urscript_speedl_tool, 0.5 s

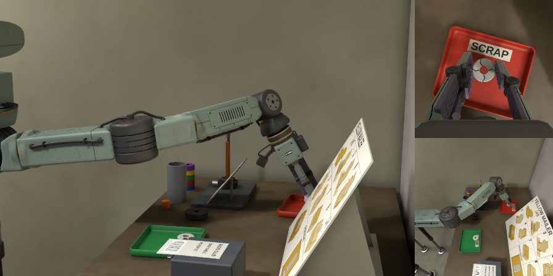R 258 440 1558, 49 87 -4, -7 0 -100, 33. Base. Camera 1313, 0 19 98, 100 0 0

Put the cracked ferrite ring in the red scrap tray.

speedl(in_tool([-0.016, 0.000, 0.028, 0.00, 0.00, 0.00]), a=5)
rq_move(148)
set_base([0.000, 0.000, 0.000])
